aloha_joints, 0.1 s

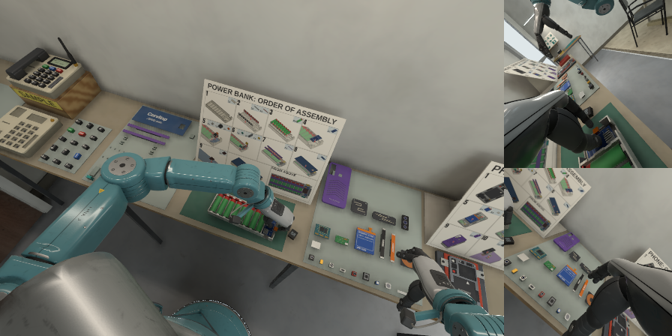R joints 8 59 36 130 67 -100 19, 400 -430 1007, 0 0 -100, 100 0 0, 96, tips 15 -12 123, 21 106 124, 4 106 125. L joints 89 7 -89 83 90 -52 -17, 462 -119 887, 0 -1 -100, -2 100 -1, 9, tips 15 -29 126, 15 -62 126, 6 -44 68. Torso joints 252. Base. Camera 202 -95 1620, 50 13 -86, 33 -94 5
[1.560, 0.126, -1.555, 1.448, 1.570, -0.907, -0.295, 0.10, 0.015, -0.029, 0.126, 0.015, -0.062, 0.126, 0.006, -0.044, 0.068, 0.141, 1.034, 0.632, 2.264, 1.177, -1.738, 0.327, 1.00, 0.015, -0.012, 0.123, 0.021, 0.106, 0.124, 0.004, 0.106, 0.125, 0.252, 0.000, 0.000, 0.000]

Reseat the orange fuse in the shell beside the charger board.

[1.576, 0.086, -1.546, 1.381, 1.621, -0.970, -0.316, 0.08, 0.015, -0.031, 0.125, 0.015, -0.062, 0.126, 0.006, -0.044, 0.070, 0.140, 1.034, 0.633, 2.263, 1.176, -1.738, 0.325, 1.00, 0.015, -0.012, 0.123, 0.021, 0.106, 0.124, 0.004, 0.106, 0.125, 0.252, 0.000, 0.000, 0.000]
